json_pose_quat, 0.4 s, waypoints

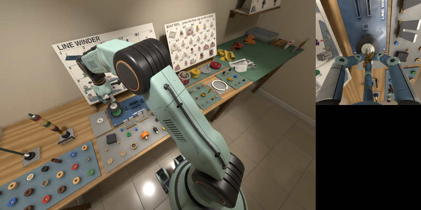R 549 191 145, 0 0 -100, -80 60 0, 14, tips 0 -17 146, 14 7 146, -12 6 146. Base. Camera 37 171 669, 50 -32 -80, -53 -85 0
{"arm": {"position": [0.549, 0.191, 0.145], "rotation": [0.002, 0.448, -0.894, -0.001], "gripper": 0.014, "thumb": [0.000, -0.017, 0.146], "index": [0.014, 0.007, 0.146], "middle": [-0.012, 0.006, 0.146]}, "base": [0.000, 0.000, 0.000]}

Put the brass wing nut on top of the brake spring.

{"arm": {"position": [0.549, 0.189, 0.137], "gripper": 0.000, "thumb": [0.000, -0.004, 0.139], "index": [-0.001, -0.004, 0.137], "middle": [0.000, -0.002, 0.139]}}
